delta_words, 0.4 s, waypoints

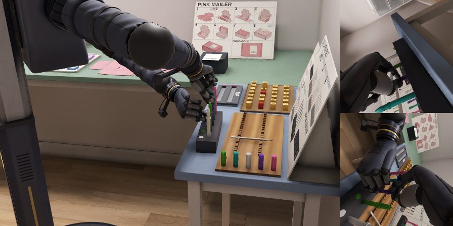R 102 486 1222, 49 87 0, -2 1 100, 0, tips 12 40 124, 23 51 124, 6 57 126, -10 43 56, -22 41 51. L 101 548 1228, 92 26 -28, 29 0 96, 0, tips 15 -38 124, 16 -55 124, 7 -45 62, -10 -43 56, -22 -42 51. Base. Camera 615, -2 39 92, 100 5 0

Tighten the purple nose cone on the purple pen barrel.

R right 2 away 1 cw 19t499499500i500501500m500500500r500500500l501500501 L right 2 away 1 ccw 1t505467483i506530483m500500500r501501501l501501501
